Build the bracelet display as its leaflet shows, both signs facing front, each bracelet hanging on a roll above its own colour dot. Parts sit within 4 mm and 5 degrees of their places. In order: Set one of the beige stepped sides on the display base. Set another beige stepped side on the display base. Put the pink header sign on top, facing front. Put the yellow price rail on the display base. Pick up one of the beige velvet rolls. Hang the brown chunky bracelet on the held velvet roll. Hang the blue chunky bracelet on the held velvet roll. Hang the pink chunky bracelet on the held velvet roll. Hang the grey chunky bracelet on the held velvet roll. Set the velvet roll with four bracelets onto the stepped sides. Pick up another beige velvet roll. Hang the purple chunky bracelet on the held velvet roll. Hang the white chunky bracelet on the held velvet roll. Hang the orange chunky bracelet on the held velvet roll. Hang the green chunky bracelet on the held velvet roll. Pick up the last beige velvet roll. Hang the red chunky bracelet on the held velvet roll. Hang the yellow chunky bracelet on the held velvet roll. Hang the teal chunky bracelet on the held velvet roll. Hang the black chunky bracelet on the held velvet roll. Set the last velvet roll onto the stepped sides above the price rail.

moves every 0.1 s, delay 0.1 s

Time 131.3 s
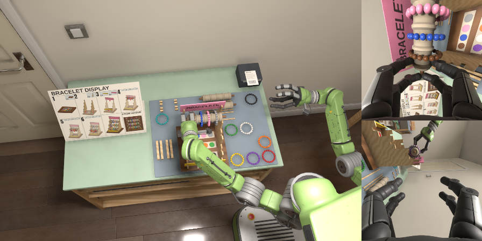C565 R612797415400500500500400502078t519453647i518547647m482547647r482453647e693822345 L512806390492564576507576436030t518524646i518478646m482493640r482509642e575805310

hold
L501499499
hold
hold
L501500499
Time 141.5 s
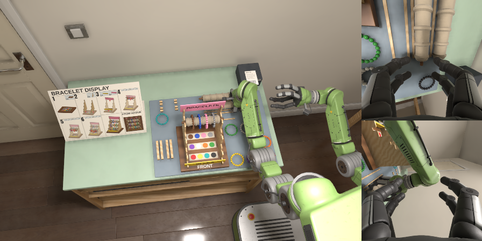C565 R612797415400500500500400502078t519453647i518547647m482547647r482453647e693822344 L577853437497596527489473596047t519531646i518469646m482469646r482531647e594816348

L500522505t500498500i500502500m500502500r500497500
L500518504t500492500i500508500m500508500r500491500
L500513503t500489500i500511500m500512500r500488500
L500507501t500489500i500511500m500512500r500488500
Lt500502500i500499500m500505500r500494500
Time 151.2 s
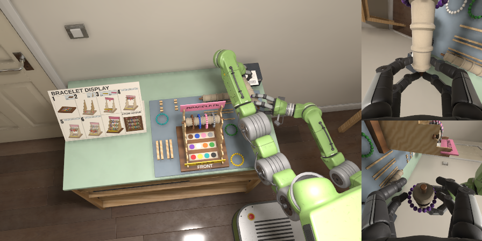C565 R590816421407520530476403492060t519462646i518538647m482540647r482460647e684825340 L580814450546587518420550468029t518522646i518477646m482490644r482509644e578770366

R489499531m500482497
R491500526r500518497
R494502519m500481497
R497503512t500494500i500507500m500488498r500512498
R499504505t500488500i500512500m500494500r500505500 Li499541477m499524487r499478488
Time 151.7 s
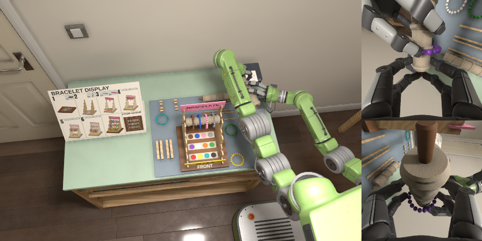C565 R584817436407520530476403492060t519462646i518538647m482540647r482460647e679819350 L580814450546587518420550468029t518522646i518477646m482490644r482509644e578770366

R500504501t500486500i500514499m500500501r500500501
Ri500510500m500502501r500498501
Rm500503500r500495500
Rm500504500r500491500
Rm500504500r500490499
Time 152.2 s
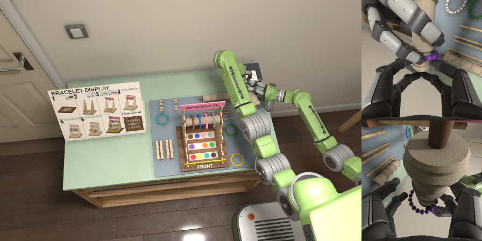C565 R584818437407520530476403491089t519447647i518552647m482544647r482458647e679818350 L580814450546587518419550468029t518522646i518477646m482490644r482509644e578770366

Rm500505500r500491499
Rm500505499
Rm500505499r500497500
hold
R502497498
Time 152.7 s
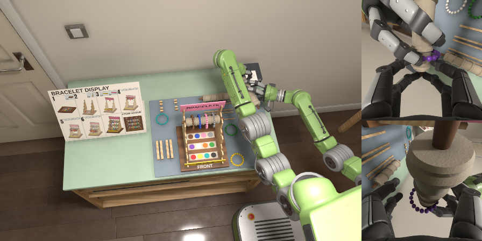C565 R584819437407520530476403492090t519447647i518553647m482552647r482447646e679818351 L580814450546587518420550468029t518522646i518477646m482490644r482509644e578770366

hold
hold
Li499540478m499524487r499478489
hold
Li499540477m499524487r499478489
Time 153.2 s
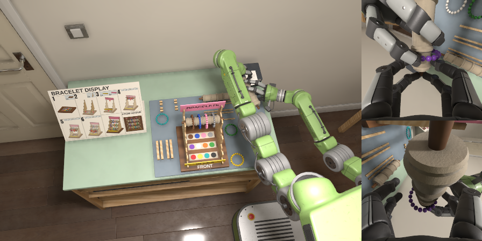C565 R584818437407520530476403492090t519447647i518553647m482553646r482447647e679819350 L580814450546587518420550468029t518522646i518477646m482490644r482509644e578770366

R502499498 L502499498499500499500
R505498498 L502500498497500499500
R510497496 L501500498
R516496494
R525494491
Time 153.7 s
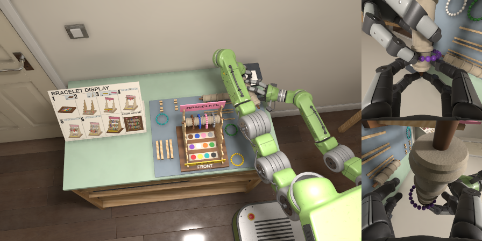C565 R586818436407521530476403492090t519447647i518553647m482553646r482447647e680819350 L580815450547587516420550466029t518522646i518477646m482490644r482509644e578769367

R532493489499500501500t500505500i500498500m500497500r500503500 Li499540477m499524487r499478488
R533496490494501502500t500506500i500496500m500495500r500505500 Li499540477m499524487r499478488
R530500493487503503500t500505500 Li499540477m499524487r499478488
R527506493478506504500i500496500r500504500 Lt501470484i499540477m499524487r499478488
R526512492470509506500t500504500i500491500m500490500r500510500 Li499540477m499524487r499478488
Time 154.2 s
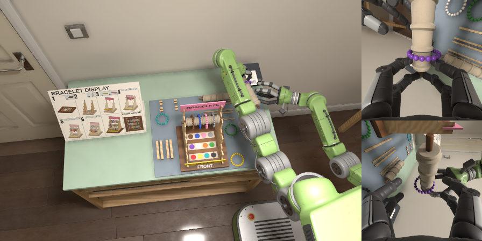C565 R602817432407522531479402506081t519452646i518550647m482548646r482451647e689824342 L580815450547587516420550466029t518522646i518477646m482490644r482509644e578769367

R521518490466510506500t500498500i500499500m500499500r500501500 Li499540477m499524487r499478488
R514522487465509506500t500501500i500495500m500495500r500505500 Li499541478m499524488r499478489
R505525483465509506500t500499500i500503500m500504500r500496500 Lt499471485i499541477m499524487r499478488
R497528480465509505500 Li499541477m499523487r499477488
R488532476465509504500 Li499541477m499524487r499477488
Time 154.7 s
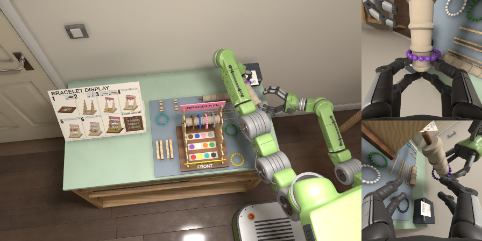C565 R609827426410530531493420559075t519453647i518545647m482544646r482456647e692826336 L580815450547587516420550466029t520521645i518476646m482490644r482509644e578769367

R481534474466509504500
R476534473466509504500
R474531475467509503500
R476527478470508502500e492501500
R481521483475507502500e492501502
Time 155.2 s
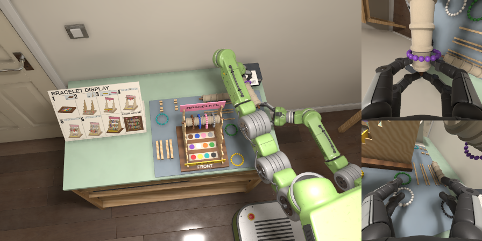C565 R599845413412541523511471595078t519453647i518548647m482547646r482453647e690826331 L580815450547587516420550466029t519521645i518477646m482490644r482509644e578769368

R487514489482506502500e494500502
R493506493489504501500e496498503
R498503496495501500500e498499502
R500500498
hold
